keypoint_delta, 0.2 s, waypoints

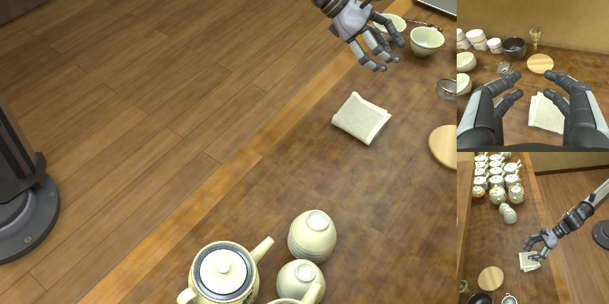R 354 617 746, 78 52 -36, -42 -1 -91, 36, tips 18 -26 147, 18 26 147, -18 26 147, -18 -26 147. Camera 791, 1 79 61, 100 -1 0

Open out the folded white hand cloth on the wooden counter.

R499552501500496494504496502i500500500m500500500r500500500
